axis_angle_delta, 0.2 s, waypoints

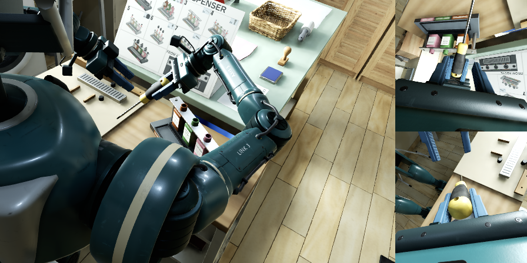R 496 -6 983, -36 62 -70, 87 50 -1, 33. L 456 63 1015, 36 -62 -70, 87 50 0, 45. Base. Camera -165 -300 1536, 71 16 -69, 37 -92 16

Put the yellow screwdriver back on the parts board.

right position: 0.0 0.0 0.0; rotation: 0.83 0.55 -0.06 0.1; gripper: 0.0
left position: 0.6 -0.9 -1.5; rotation: -0.06 0.99 -0.09 0.1
base: 0.0 0.0 0.0
